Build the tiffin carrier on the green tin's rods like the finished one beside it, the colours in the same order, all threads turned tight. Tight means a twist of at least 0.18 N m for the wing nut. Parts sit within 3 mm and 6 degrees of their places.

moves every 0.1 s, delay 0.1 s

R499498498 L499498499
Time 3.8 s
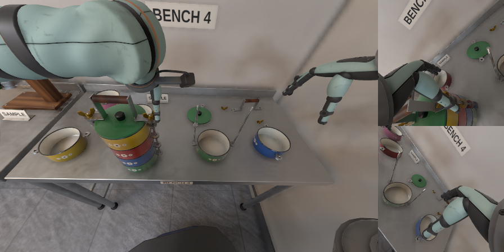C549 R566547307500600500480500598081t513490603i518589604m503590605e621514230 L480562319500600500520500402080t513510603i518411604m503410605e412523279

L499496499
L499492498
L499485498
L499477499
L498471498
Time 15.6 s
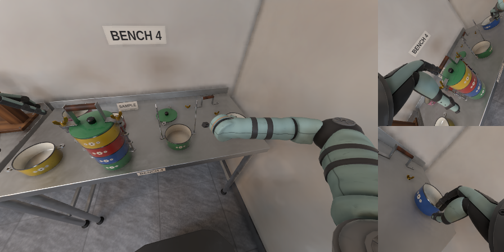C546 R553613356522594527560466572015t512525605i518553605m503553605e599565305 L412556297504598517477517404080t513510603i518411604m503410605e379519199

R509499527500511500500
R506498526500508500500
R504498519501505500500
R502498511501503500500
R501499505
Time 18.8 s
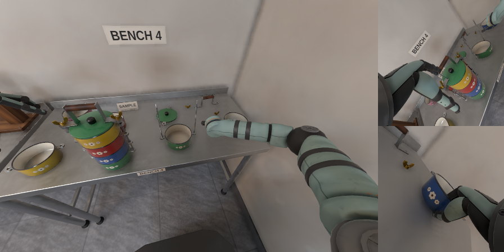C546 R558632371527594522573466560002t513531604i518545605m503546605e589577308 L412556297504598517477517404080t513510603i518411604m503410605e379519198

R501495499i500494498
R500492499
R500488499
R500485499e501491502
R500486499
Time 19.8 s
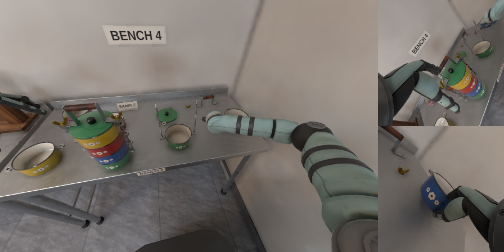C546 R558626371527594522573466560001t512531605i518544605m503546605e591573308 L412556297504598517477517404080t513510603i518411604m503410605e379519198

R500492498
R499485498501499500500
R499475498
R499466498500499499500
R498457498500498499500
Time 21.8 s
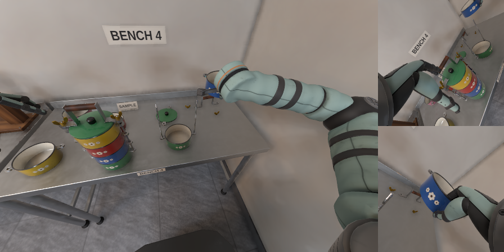C546 R533569358508592537520462590001t512531605i518544605m503546605e597551307 L412556297504599517477517404080t513510603i518411604m503410605e379519198

R478484487501482501500
R478486487501482501500
R478489487502482500500
R478492487502482500500
R478495487501482501500t503513495i499496498m501495497
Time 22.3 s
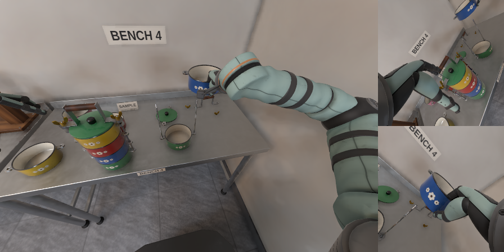C546 R520563352495592540489460591001t512531605i518544605m503546605e597551307 L412556297504598517477517404080t513510603i518411604m503410605e379519198

R479497487501482501500
R479498488501482501500
R479499488501483501500
R481500489501485502500
R484501490501487501500
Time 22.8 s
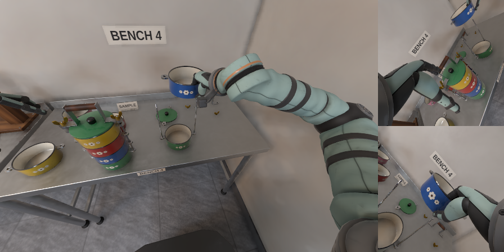C546 R507563345481591537460459582001t512531604i517544605m504546605e596555308 L412556297504598517477517404080t513510603i518411604m503410605e379519198

R489500493501490501500
R494500495500494501500
R498500497500497501500
hold
hold
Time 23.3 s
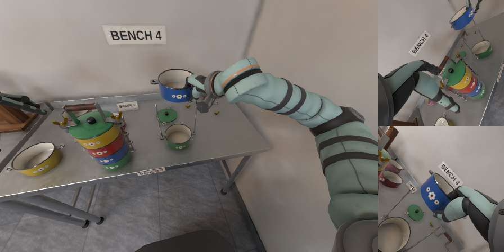C546 R502564343476591534450458576001t512531604i517544605m504546604e595558308 L412556297504598517477517404080t513510603i518411604m503410605e379519198

hold
R501500498t501512496i500496499m500495498
R500503498499498500500t501511496m500496498
R500506499498497499500t501510497
R501509499498496499500i500497499
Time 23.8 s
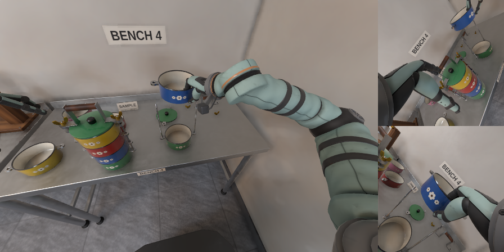C546 R502565343475591532448459575001t512531604i517544605m504546605e595559308 L412556297504598517477517404080t513510603i518411604m503410605e379519199

R501514498497496499500m500496498
R501516498497496499500t502510497
R501518499498497499500
R501518499
R501516498500499500500
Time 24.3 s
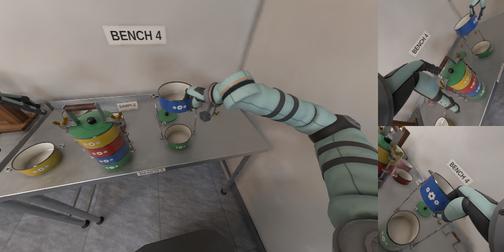C546 R502575343476593526443465574002t512531605i517544605m504546605e597564307 L412556297504598517477517404080t513510603i518411604m503410605e379519198

R501512498
R500507499
R500504499
R501501499
hold
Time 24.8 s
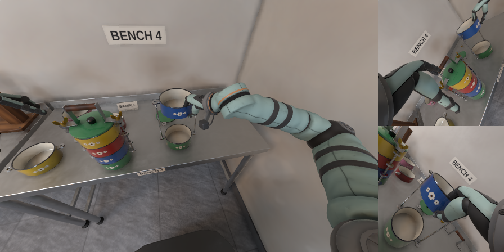C546 R502581342476594526442465574002t512531605i517544605m504546605e597568306 L412556297504598517477517404080t513510603i518411604m503410605e379519198

hold
R501497499500501500500
hold
R500499498500501500500
R500501498
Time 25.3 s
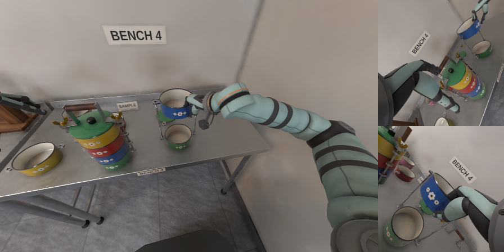C546 R502581343477594526443465574002t512531605i517544605m504546605e597568306 L412556297504598517477517404080t513510603i518411604m503410605e379519198

R500502499
R501503499
R501503499
R501501499
hold
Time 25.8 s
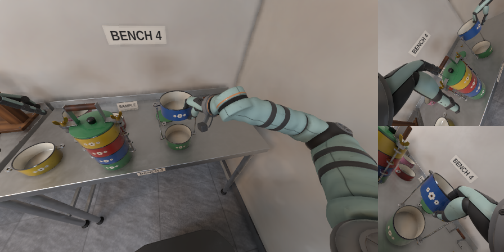C546 R502583342477594526443466575002t512531605i517544605m504546605e597569306 L412556297504598517477517404080t513510603i518411604m503410605e379519198

hold
R501503498
R501509498
R501517499
R500524499
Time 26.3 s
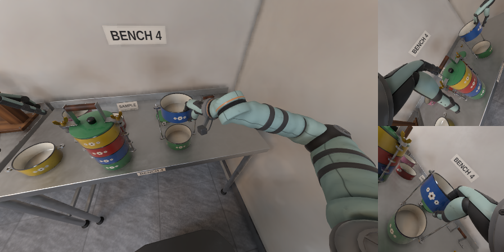C546 R502587342477594526443466575002t512531605i517544605m504546605e598571305 L412556297504598517477517404080t513510603i518411604m503410605e379519199

R500529499
R501531499500500500500
R501531499
R501530498
R501529498
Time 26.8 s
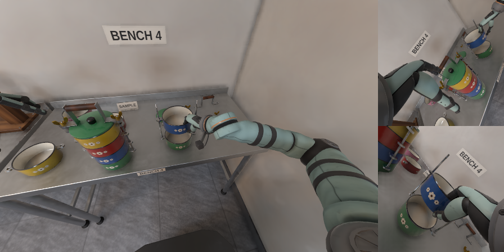C546 R502604342477594525443466575002t512531605i517544605m504546605e598582301 L412556297504598517477517404080t513510603i518411604m503410605e379519198

R501527499
R501520499
R500512498
R500504499
R501499499
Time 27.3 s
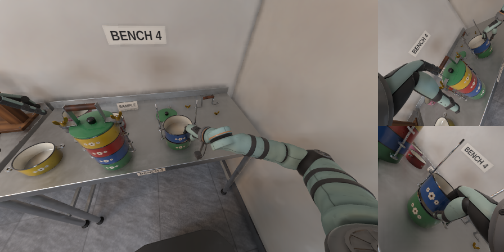C546 R502616342477594525443466575002t512531605i517544605m504546605e598591297 L412556297504598517477517404080t513510603i518411604m503410605e379519198

hold
hold
R501498500500500501500
R501500500
R501502500500499501500
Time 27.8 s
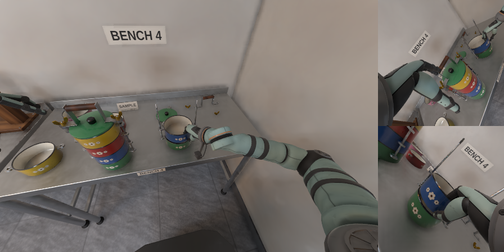C546 R502617343477594525443466575002t512531605i517544605m504546605e598591297 L412556297504598517477517404080t513510603i518411604m503410605e379519199

R501503499
R501502499
R500501499
hold
R501498499
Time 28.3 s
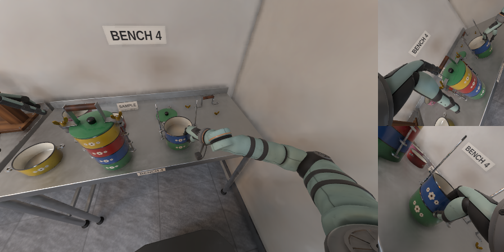C546 R502619343476594524443466574002t512531605i517544605m504546605e598592296 L412556297504598517477517404080t513510603i518411604m503410605e379519199

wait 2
Rt501507498i500498499m500498499
Rt500502500i500499500m500499500
Rt500499500i500501500m500501500
Rt500499500i500501500m500501500
Rt500498500i500502500m500502500
Rt500498500i500503500m500503500
Rt501495500i500507500m500506500
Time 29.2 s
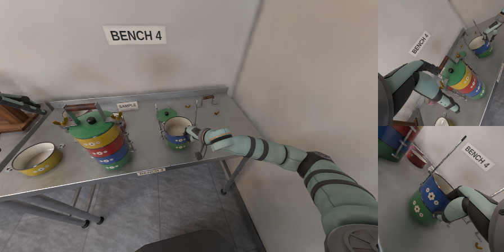C546 R502619343476594525443466574006t512528605i518546605m504548605e598592296 L412556297504598517477517404080t513510603i518411604m503410605e379519199

Ri500508500m500506500
hold
hold
hold
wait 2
R501495499
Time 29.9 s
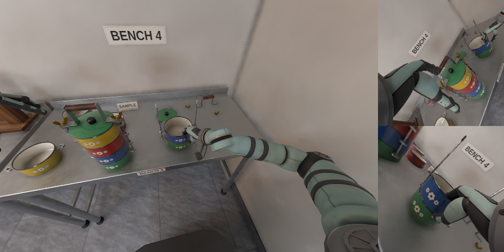C546 R502619343476594525443466574018t513524605i518555605m504554605e598592296 L412556297504598517477517404080t513510603i518411604m503410605e379519199

R501490499
R500483499e500488507
R500477499
R501470499
R502465500
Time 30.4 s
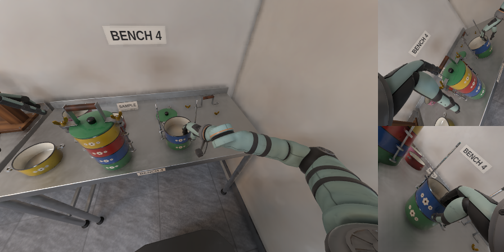C546 R502612343476594525443466574018t513524605i518555605m504554605e599587298 L412556297504598517477517404080t513510603i518411604m503410605e379519199

R503462499499501500500
R506459500499502499500
R510457501499503499500
R514455502498505499500
R519455502498506498500
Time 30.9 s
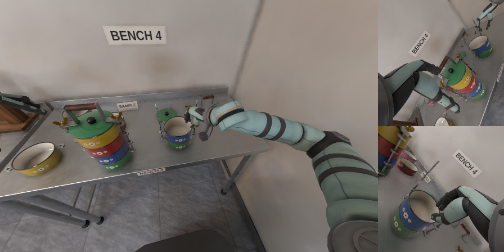C546 R505592343477594524445467576018t513524605i518555605m504554605e600574303 L412556297504598517477517404080t513510603i518411604m503410605e379519199

R523456502498507497500
R527458503497509497500
R531461504496511497500
R533463505496511496500
R534466505496511496500
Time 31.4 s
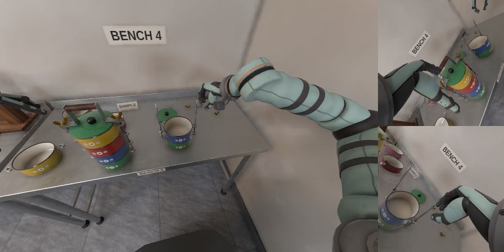C546 R518569345485596522456474586018t513524605i518555605m504554605e605554301 L412556297504598517477517404080t513510603i518411604m503410605e379519199

R531470504496511497500
R526475503497509498500
R519482502498506498500
R512488501498504499500
R506494500
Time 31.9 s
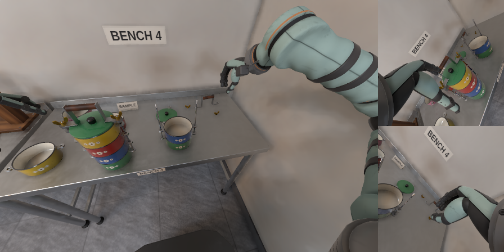C545 R532555347493598518469481593018t513524605i518555605m504554605e610542296 L412556297504598517477517404080t513510603i518411604m503410605e379519199

hold
hold
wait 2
B503502500
B511508500
B523517501
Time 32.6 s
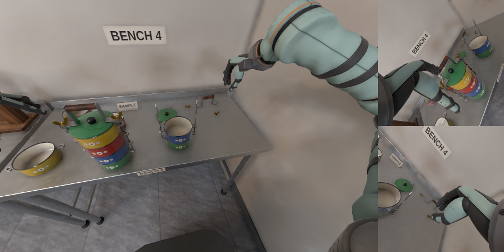C545 R535554348494598517472483594018t513524605i518555605m504554605e610541296 L412556298504598517477517404080t513510603i518411604m503410605e379519199

R495500503500500499500 B534525501
B542531501
B546534501
B546534501
B542531501
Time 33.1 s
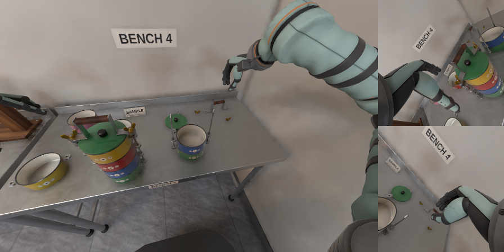C546 R534554348495598517471483594018t513524605i518555605m504554605e610541296 L412556298504599517477517404080t513510603i518411604m503410605e379519199

B535526501
R505497495 B525518501
B513509501
hold
hold
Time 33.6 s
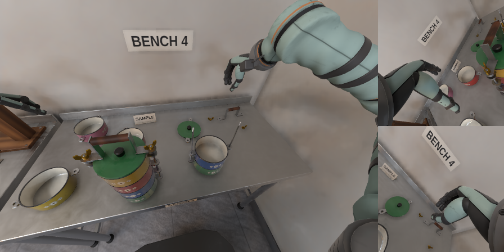C546 R535554347495599516472483594018t513524605i518555605m504554605e612541293 L413557297504599517477517404080t513510603i518411604m503410605e382518196

hold
hold
hold
hold
hold
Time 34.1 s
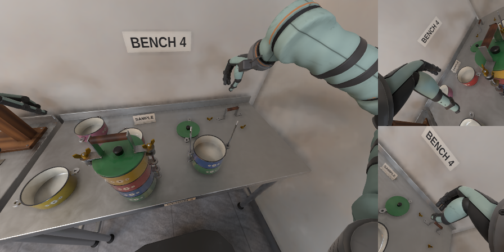C545 R534554348495598517472483594018t513524605i518555605m504554605e610541296 L412556298504599517477517404080t513510603i518411604m503410605e379519199

hold
hold
hold
L500502502500501500500
L500505504501503500500t500498501i500502501m500503500
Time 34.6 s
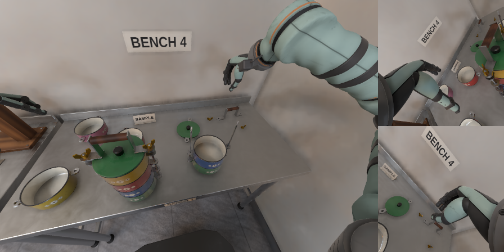C545 R535553348495598517472482594018t513524605i518555605m504554605e610541296 L412556297504598517477517404080t513510603i518411604m503410605e379519199

L500508507501506500500t500492501i500508501m500508500
L501512510501509500500t500489501i500511501m500512500
L502516513502511499500t500488500i500512500m500512500
L502519515502513499500t500488500i500511500m500512500
L502520517502513499500t500488500i500511500m500512500
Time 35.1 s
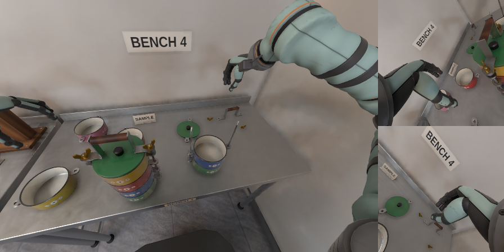C546 R535554348495598517472482594018t513524605i518555605m504554605e610541296 L412562303507598518464519409066t513500605i518422605m503421605e374525205

L502520517502513499500t500487500i500512500m500512500
L502519516502513499500t500487500i500511500m500512500
L502519516502513499500t500489500i500512500m500512500
L502519517502513499500t500490500i500511500m500511500
L502519517502513499500t500492500i500506500m500505500
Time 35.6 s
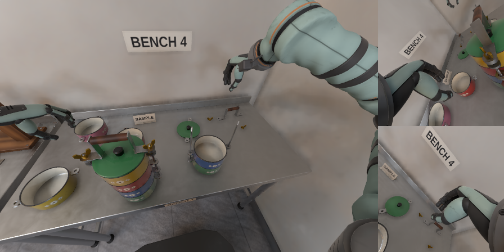C546 R535554347495598517472482594018t513524605i518555605m504554605e610541295 L414574312514597518443523421031t513483605i518439606m504439605e368540219

L502519517502513499500t500497500i500505500m500504500
L502519517502513499500t500501500i500502500m500501500
L502519517502512499500t501492498i500508498m500504499
L502519517502512499500t500498500i500501500m500501500
L502519517501513499500t500493498i500504498m500503499
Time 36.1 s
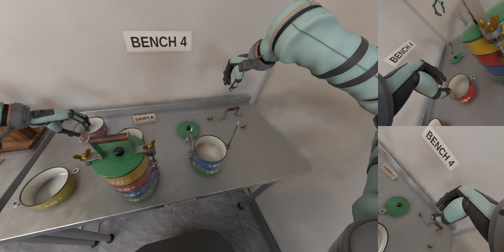C546 R535554347495598517472482594018t513524605i518555605m504554605e610541295 L415586322521596517426527439017t513476604i518448605m504446605e368557233

L502519517501513499500t499502501i500497501m500500501
L502520517501513499500
L502519517501513499500m500499500
L502519517501513499500t500501500
L503519517502512499500
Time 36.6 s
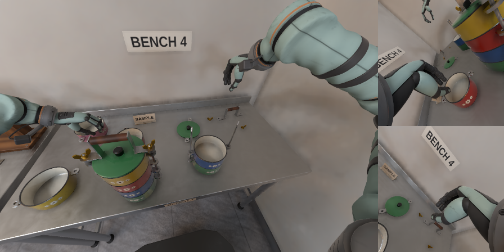C546 R535554347495598517472482594018t513524605i518555605m504554605e610541295 L416597332528595512414530460014t512475605i518448606m504447606e374570248

L503520517501512498500
L502520516501512499500
L502518513501510499500e525511529
L502515510501507499500e524511524
L501512505500505500500e518508517
